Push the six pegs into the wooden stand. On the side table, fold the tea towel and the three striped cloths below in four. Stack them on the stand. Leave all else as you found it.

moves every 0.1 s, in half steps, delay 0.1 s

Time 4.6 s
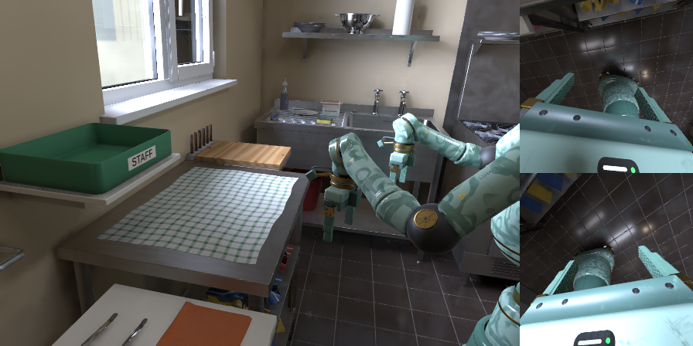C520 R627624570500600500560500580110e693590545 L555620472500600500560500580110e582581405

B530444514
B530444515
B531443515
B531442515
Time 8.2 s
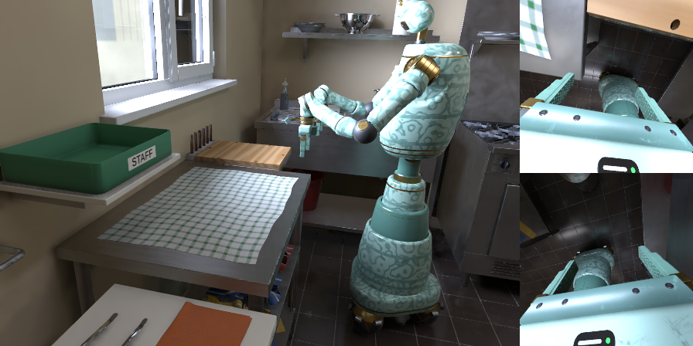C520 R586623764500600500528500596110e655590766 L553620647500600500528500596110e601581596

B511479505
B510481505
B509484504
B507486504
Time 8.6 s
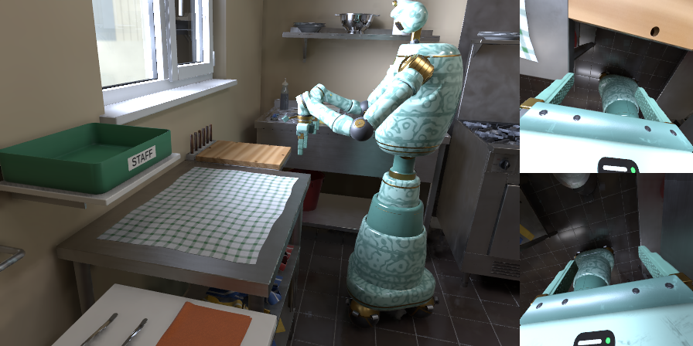C520 R582623774500600500526500596110e652590777 L551620656500600500526500597110e600581605

B506488503
B505491502
B503494502
B502497501
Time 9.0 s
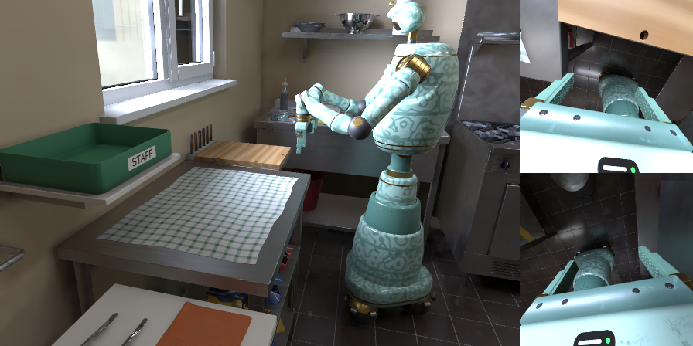C520 R580624778500600500525500597110e650590782 L550620660500600500525500597110e600581610

hold
hold
hold
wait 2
B502500500
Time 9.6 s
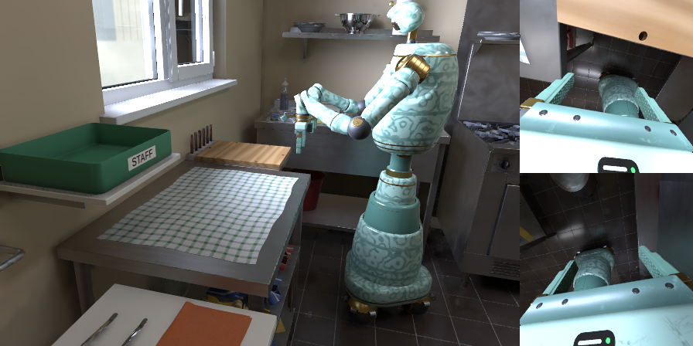C520 R580623778500600500525500597110e649590783 L550620661500600500525500597110e600581611

B504500500
B507500500
B510499500
B512499500
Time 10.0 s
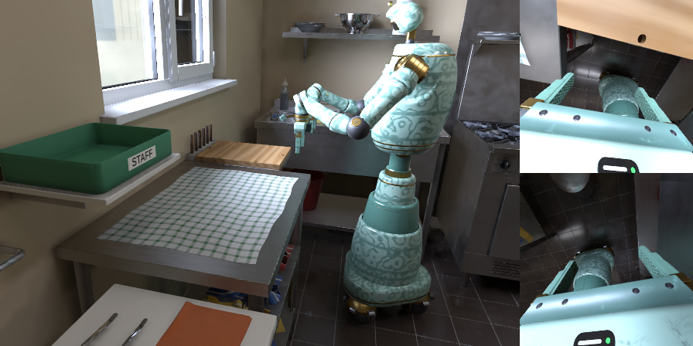C520 R578623779500600500525500597110e647590783 L548620661500600500525500597110e598581611

B515499500
B517499500
B519499500
B521499500
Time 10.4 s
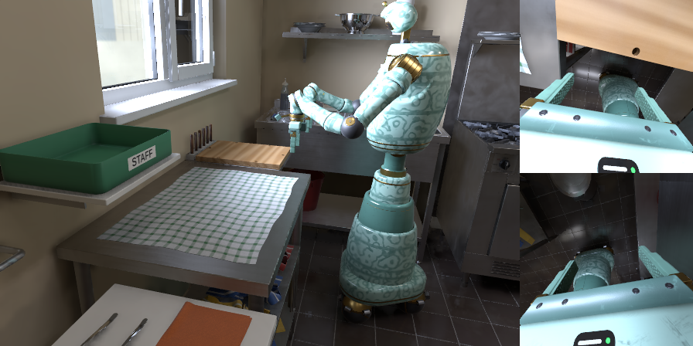C520 R573623780500600500525500597110e642590785 L543620663500600500525500597110e592581614

B523499500
B525499500
B526499500
B527498500
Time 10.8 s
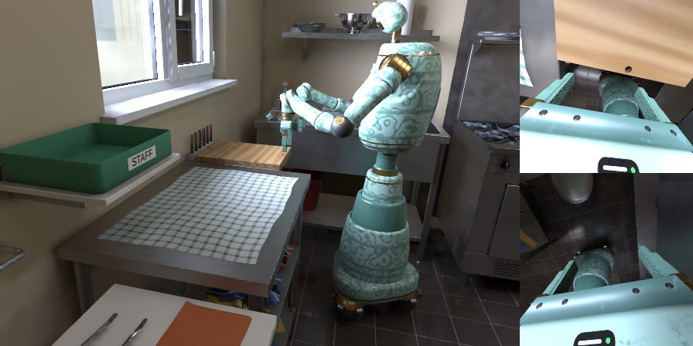C520 R563623784500600500525500597110e632590788 L533620666500600500525500597110e583581616

B528498500
B529498500
B530499500
B529499500
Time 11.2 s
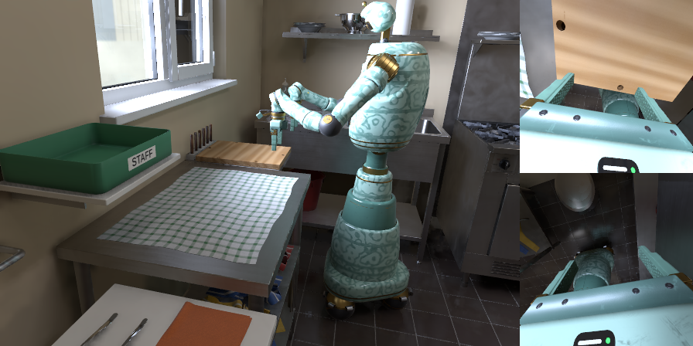C520 R551623788500600500525500597110e621590792 L521620670500600500525500597110e571581620

B529498500
B529498500
B528499500
B528499500
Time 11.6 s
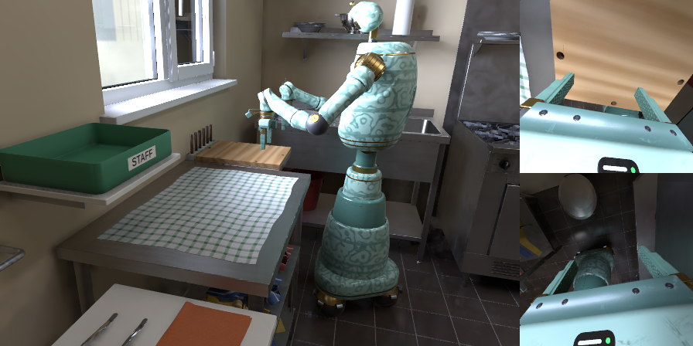C520 R539623792500600500525500597110e608590796 L509620674500600500525500597110e559581624

B527498500
B525498500
B523499500
B522499500
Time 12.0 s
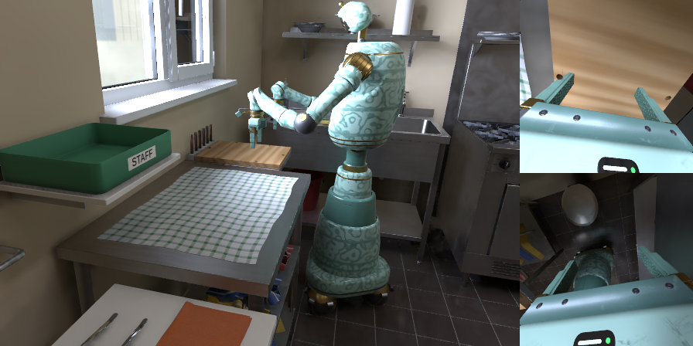C520 R528624795500600500525500597110e597590800 L498620678500600500525500597110e548581628

B521499500
B518499500
B516499500
B513499500
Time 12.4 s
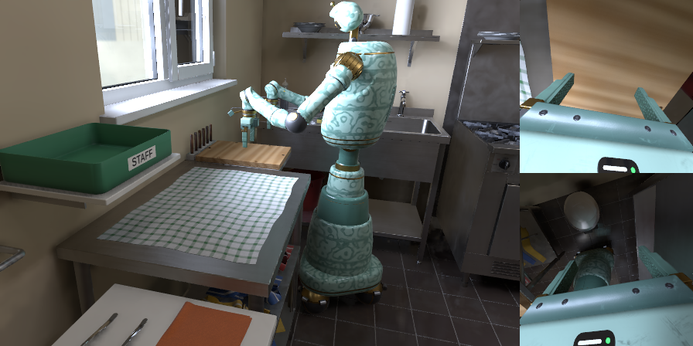C520 R519624798500600500525500597110e589590802 L489620680500600500525500597110e539581631

B511499500
B508500500
B505500500
B503500500
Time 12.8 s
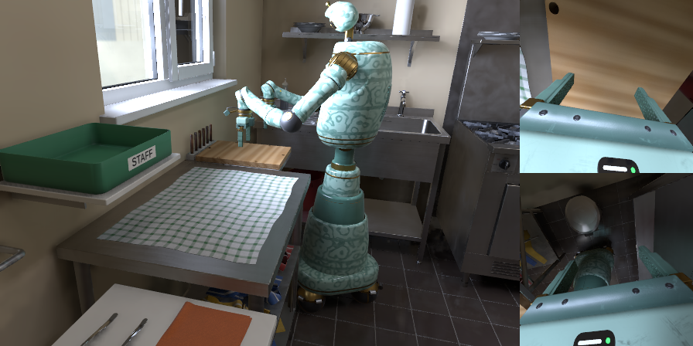C520 R515624799500600500525500597110e584590804 L485620682500600500525500597110e534581632

hold
hold
hold
R500506500e498518470 L501506501e485484481
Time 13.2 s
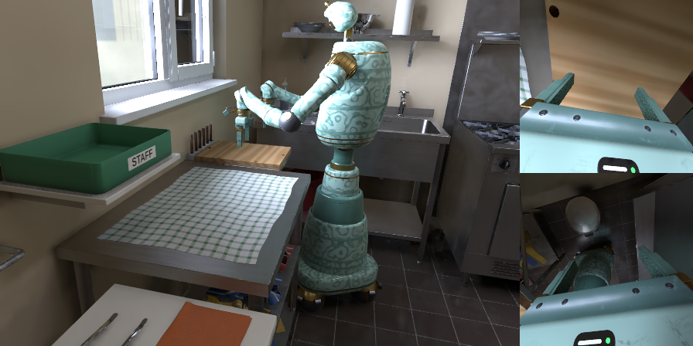C520 R514623800500600500525500597110e583590804 L484620682500600500525500597110e534581632

R500520500e490548424 L501520501e466464457
R499534499e483566393 L500534497e458464451
R499540499e473562383 L500540494e461474460
R500532500e463542371 L501532499501500499500e468478470
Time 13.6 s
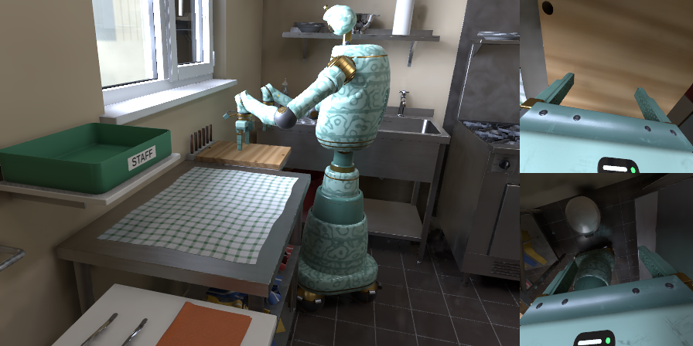C520 R514629800500600500525500597110e581598790 L484625682500600499525501597110e528576626

R501516501e459506369 L501514501e476474482
R504502498e470486410 L501500499e487476490
Re488488461 L501496499
hold
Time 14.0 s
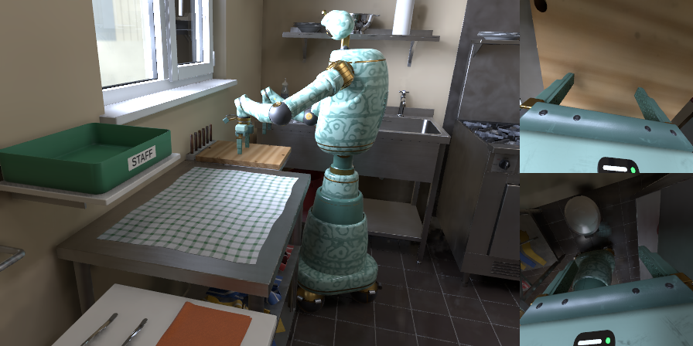C520 R514632799500600500525501597110e574602767 L484628682500600500525500597110e523571621

hold
L487490496502500507493
L473480491503500514480
L460470487506500522500
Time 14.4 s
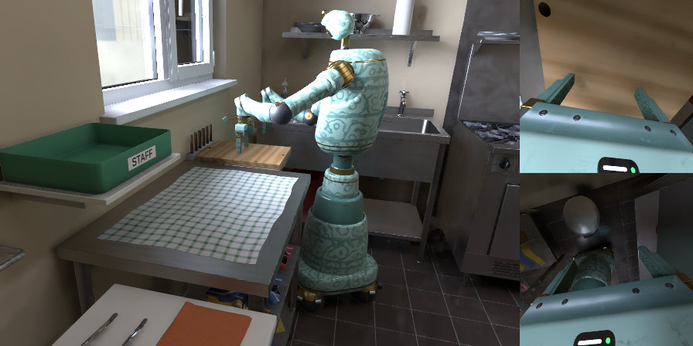C520 R514632800500600500525500597110e573602765 L482627681497600501525500597093e523570621

L446466484508498527487
L436468483508500530500
L430470483508500530487
L426476482508500530500
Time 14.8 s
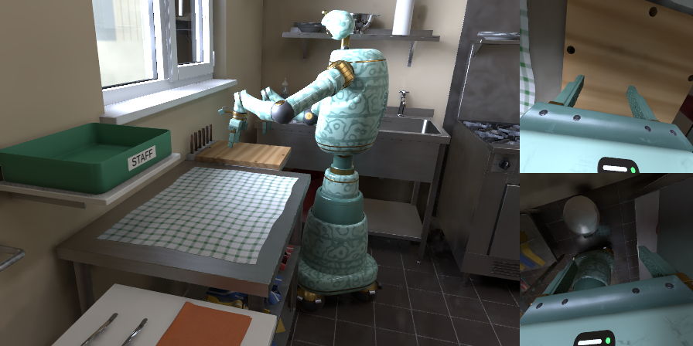C520 R514632799500600500525500597110e573602765 L470620678477597506525500597065e525568617

L422480481508500530488
L415482479508500530500
L412484482506500528492
L419488486506500525500
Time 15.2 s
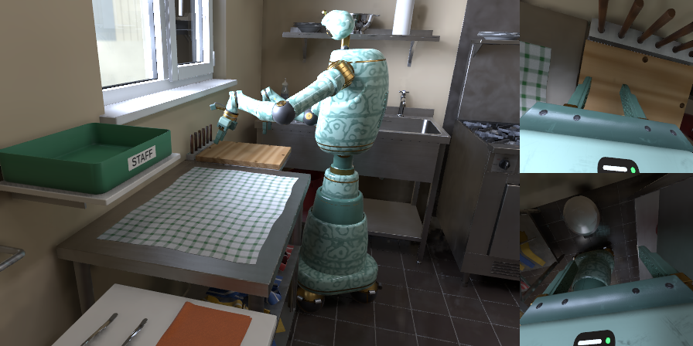C520 R514632799500600500525500597110e573602765 L452616674458590511525500597044e525569615

L429490487505500521496
L445494491505500515500
L460496492503498511500
L479498496502500507500
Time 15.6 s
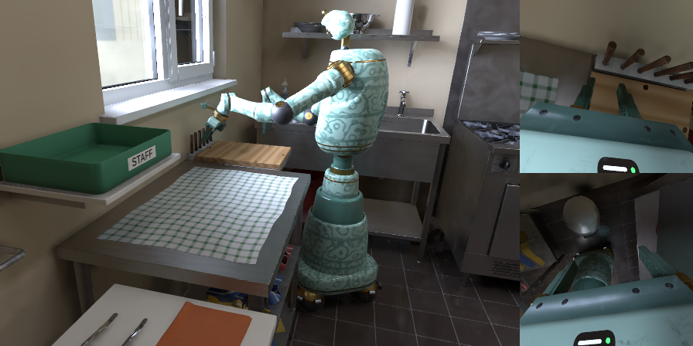C520 R514632799500600500525500597110e573602765 L438614672447583514525500597040e524570618

hold
hold
hold
L490504504
L478510506501498501496
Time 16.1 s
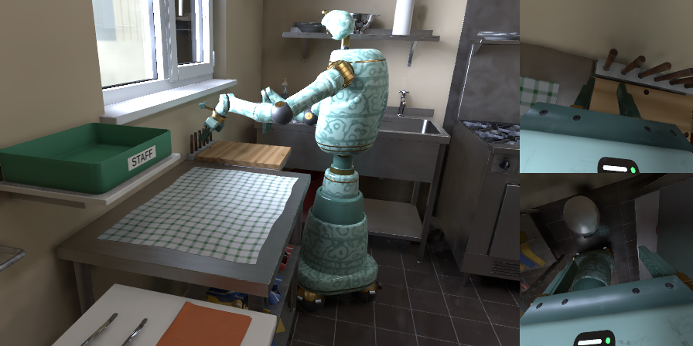C520 R514632799500600500525500597110e573602765 L436614671445582515526500597040e524570619

L466514509
L459516511
L455516512
L454514514499498501500
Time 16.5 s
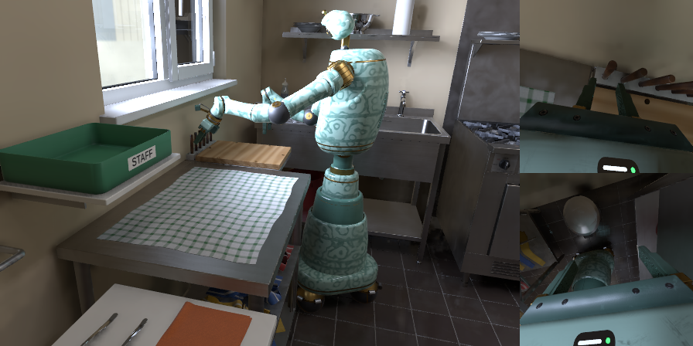C520 R514632799500600500525500597110e573602765 L429618673445582515525500597036e521571626

L465510511
L478506506
hold
hold
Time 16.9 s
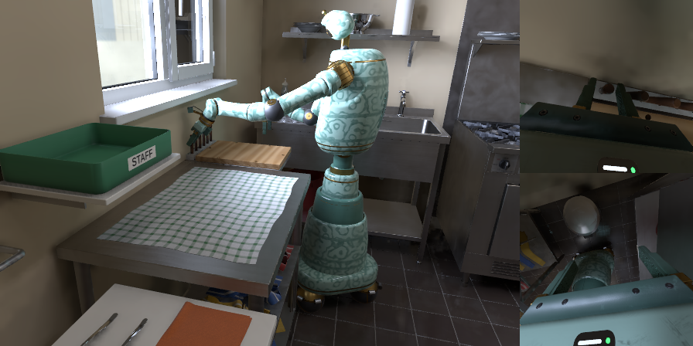C520 R514632800500600500525500597110e573602765 L421620675444582514524500597036e516570635

hold
hold
L500500500500502500464
L499498499501502499500
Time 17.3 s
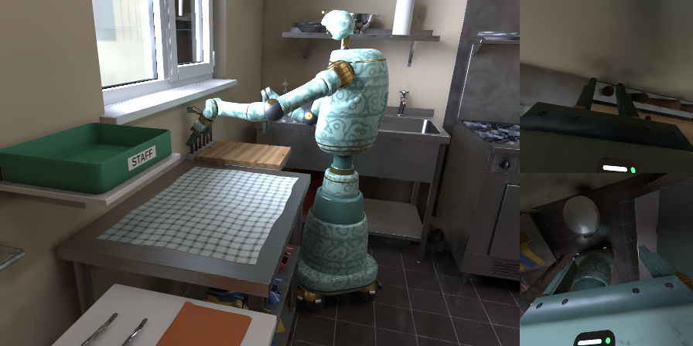C520 R514632799500600500525500597110e573602765 L421620675444582514524500597036e516570636

hold
hold
hold
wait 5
L503492500
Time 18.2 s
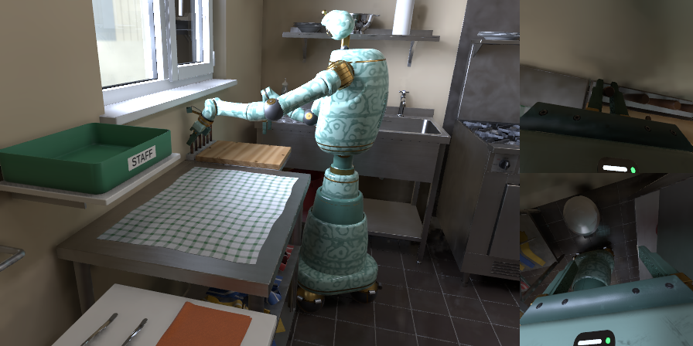C520 R514632799500600500525500597110e573602765 L421620675445582515525500597013e516569636

L503484500
L500474500
L500468500
L501466501
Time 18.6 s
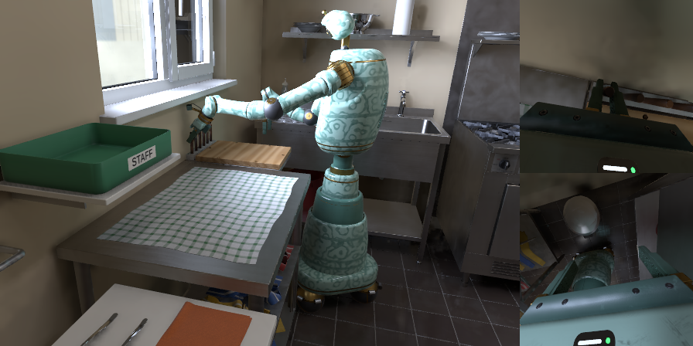C520 R514632799500600500525500597110e573602765 L421616675445582515525500597013e516569635

L500468500499500501500
L501474499
L501482499
hold
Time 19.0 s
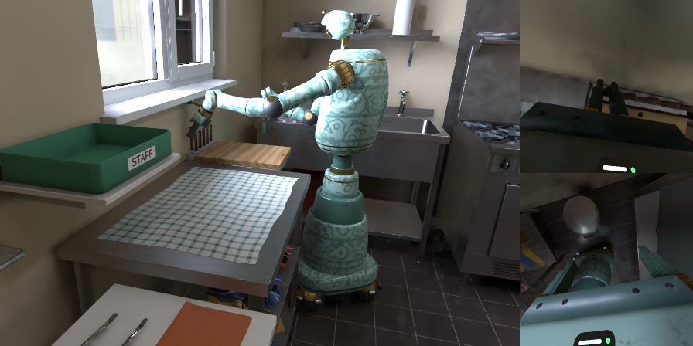C520 R514632799500600500525500597110e573602765 L421610675444582514525501597013e516567634

hold
hold
L522496494500502500500
L546494489500506500500
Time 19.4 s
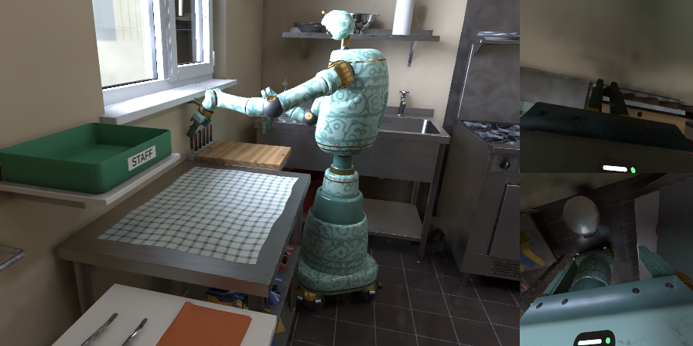C520 R514632800500600500525500597110e573602765 L421610675444582514525500597013e515566633

L570496479501512499500e536504424
L586496474501514499500e545498413
L594498474501514499500
L593498475500516497500
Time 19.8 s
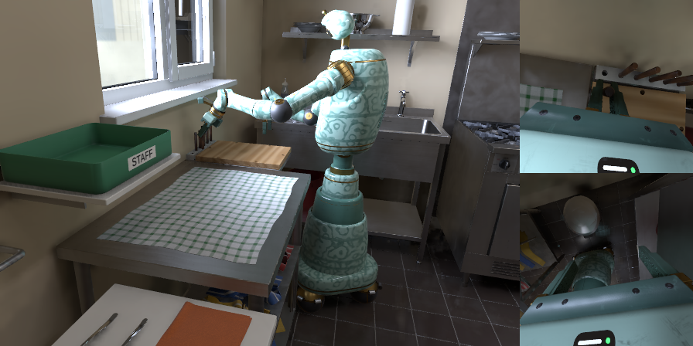C520 R514632799500600500525500597110e573602765 L437608670445581519532500595013e523567618

L593498475500516497500
L594500474500516497500
L596502472500516497500
L594504474500516500500
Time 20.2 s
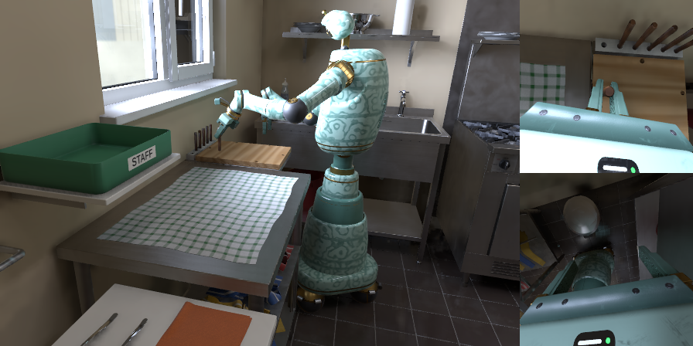C520 R514632799500600500525500597110e573602765 L457608665448582525543500590013e535564602

L594506474500516500500
L594508474500516497500
L594510474500516497500
L591512474501516499500
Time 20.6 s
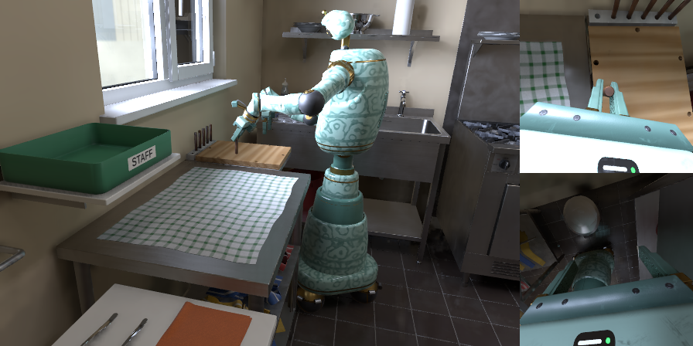C520 R514632799500600500525500597110e573602765 L477609659451582530553500585013e548554589

L583512477500514500500
L572512480500512500500
L556510485500510497500
L541508489500508497500
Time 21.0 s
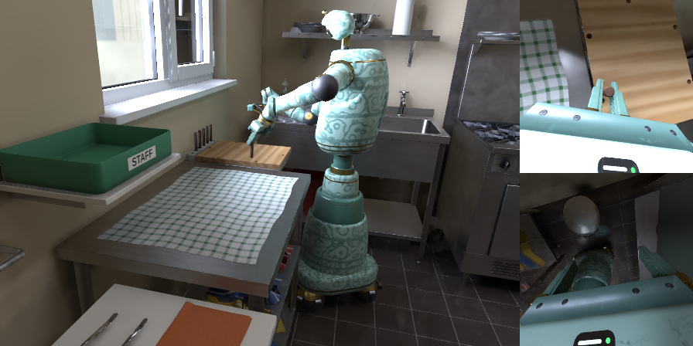C520 R514632799500600500525500597110e573602765 L493612654454582535561500579013e558540582

L522504494500504500500
hold
hold
hold
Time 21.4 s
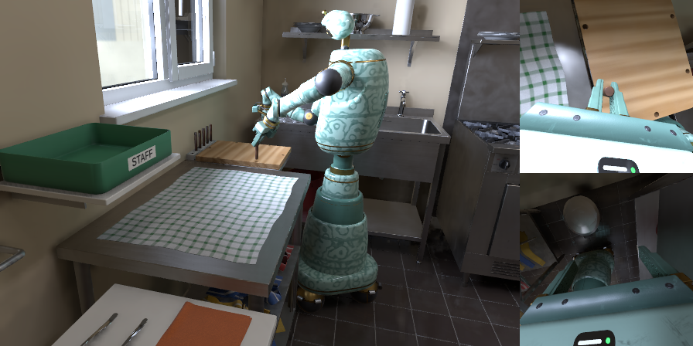C520 R514632799500600500525500597110e573602765 L497613653456582536563500578013e560535581

L499508499
L496514499
L497510500
hold
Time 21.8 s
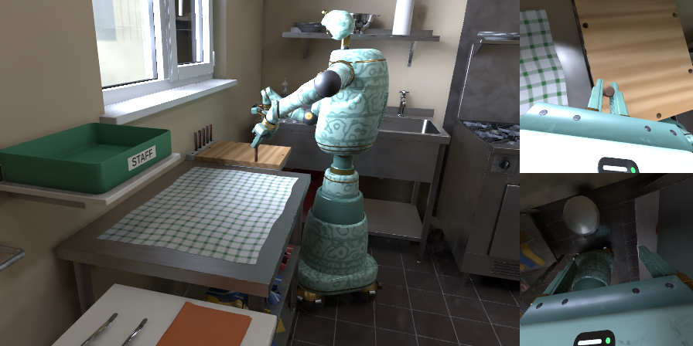C520 R514632799500600500525500597110e574602765 L497615653456582537563500578013e560536581

hold
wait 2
L501502499
L501506499499502501500
L501508499
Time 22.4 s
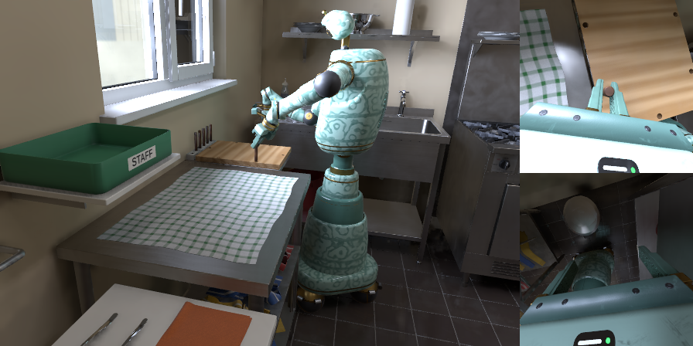C520 R514632799500600500525500597110e574602765 L497615653456582536563500578013e559536581

L500508500
hold
L500502500
L500500500500500500500
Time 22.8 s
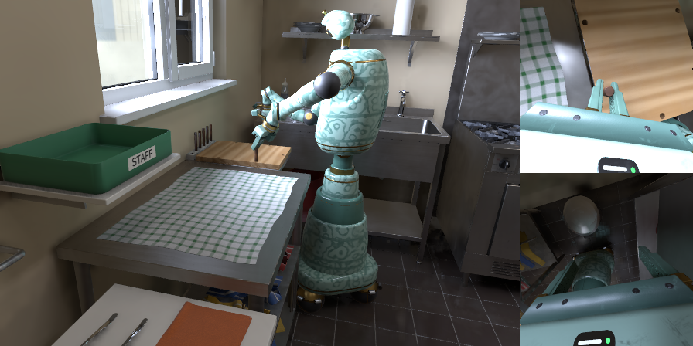C520 R514632799500600500525500597110e574602765 L497617653456582536564500577013e559537581

hold
hold
L500500500
L500504500
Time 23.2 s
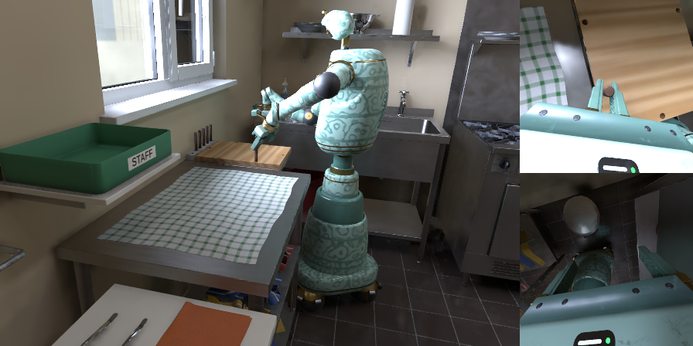C520 R514632799500600500525500597110e573602765 L497617653456582536564500577013e559537581

L500506500
L499508501
L499508501
L499508501
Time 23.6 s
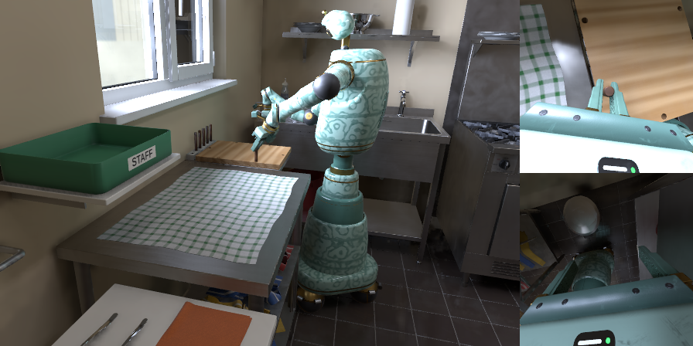C520 R514632799500600500525500597110e573602765 L497618653456582536564500577013e559538581

L500508500
L499506501
L499504501500498500500
L499502501
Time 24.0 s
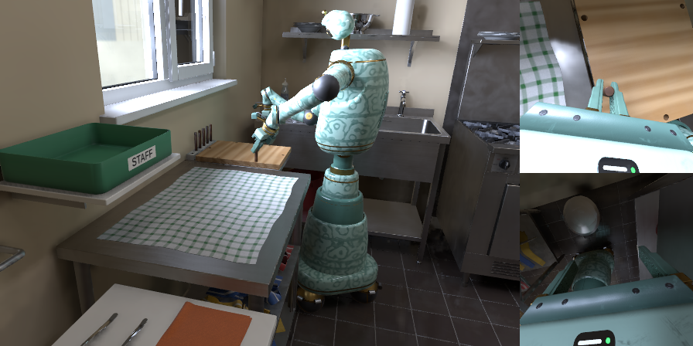C520 R514632799500600500525500597110e574602765 L497620653456582536564500577013e558540582

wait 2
L499506501
L499510501
L500512500
L500516500
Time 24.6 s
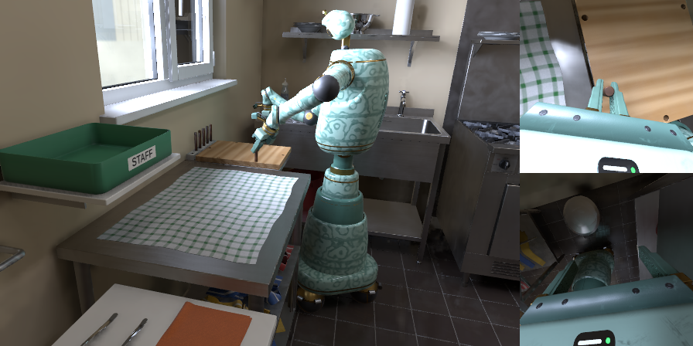C520 R514632799500600500525500597110e574602765 L497620653456582536563501578013e558540582

hold
hold
L500514500501500499509
L500512500
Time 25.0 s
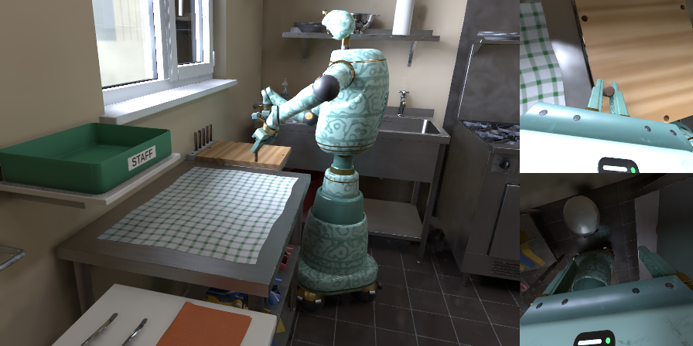C520 R514632800500600500525500597110e574602765 L497620653455582536563501578013e558540582

L499508501
L500498500
L500494500
L500490500
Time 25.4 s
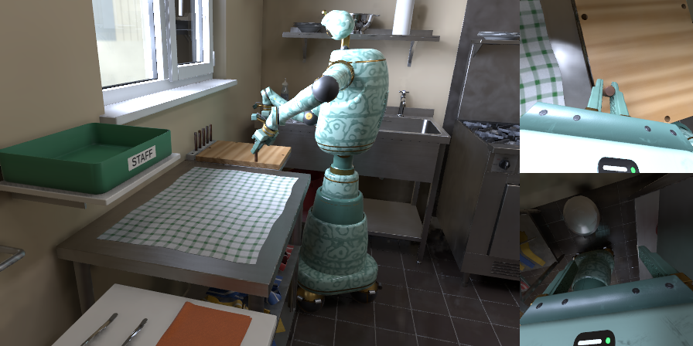C520 R514632799500600500525500597110e573602765 L497621653456582536563500578014e558540582

L500492500
L501494501
hold
hold
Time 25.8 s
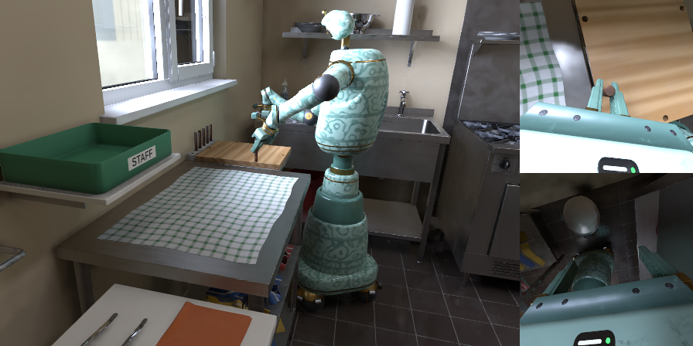C520 R514632799500600500525500597110e573602765 L497619653456582536563500578014e559539582

hold
L500496500500500500490
L500494500
L501490499
L503488500
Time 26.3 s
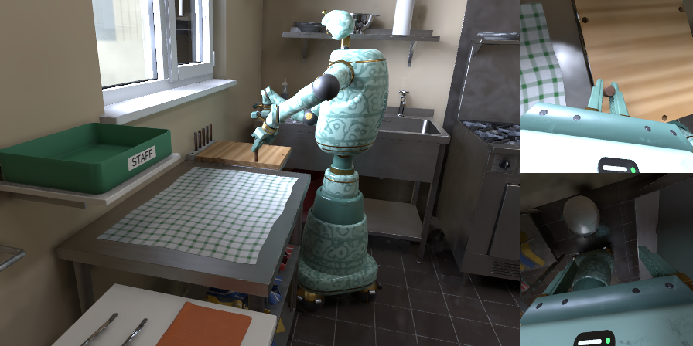C520 R514632799500600500525500597110e573602765 L497619653456582536563500578013e559539581

L501488501
L500488500
L501490499499502499500
L501494499
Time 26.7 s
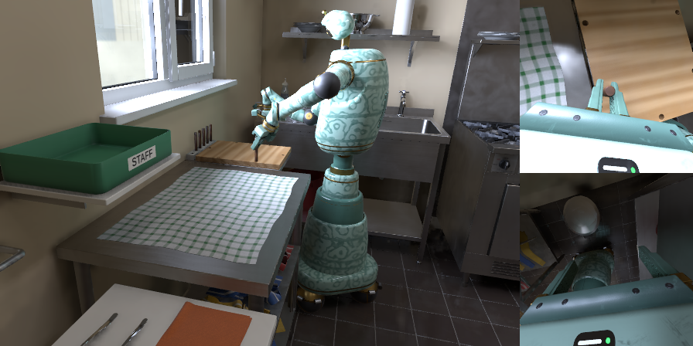C520 R514632799500600500525500597110e573602765 L497616653455582536563500578013e559537581

L500496500500500500500
L500498500
hold
hold
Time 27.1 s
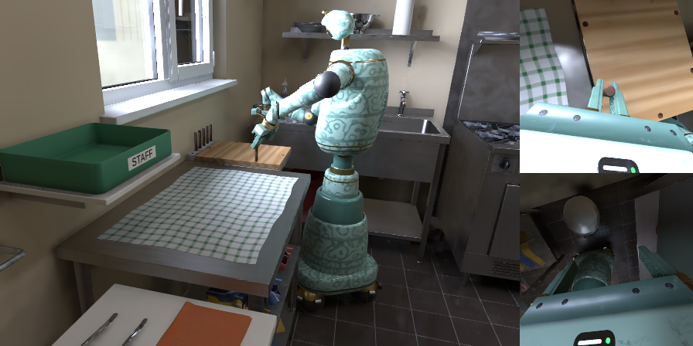C520 R514632799500600500525500597110e573602765 L497615653456582536564500577013e559537581

L501502501
L501506501
L500510500
L500510500
L501510499
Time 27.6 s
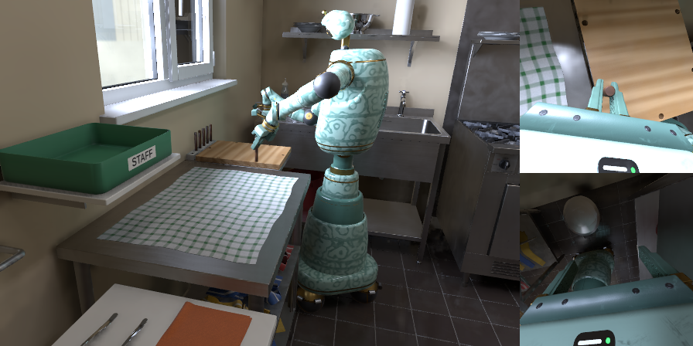C520 R514632799500600500525500597110e573602765 L497617653456582536564500577013e559538581

L501512499
L500512500
L500510500
L501510501
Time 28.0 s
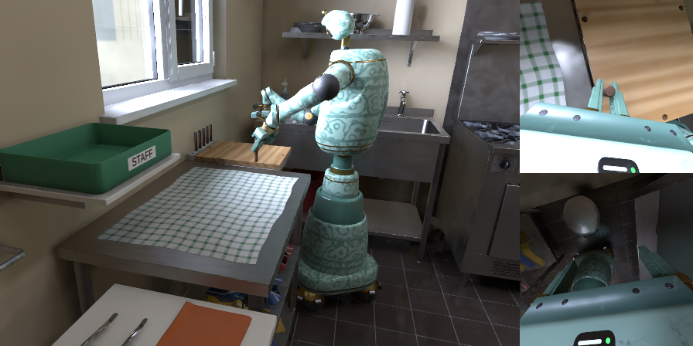C520 R514632799500600500525500597110e573602765 L497619653456582536563500577013e559539582

L501510501
L500510500
L501512499
L500516500
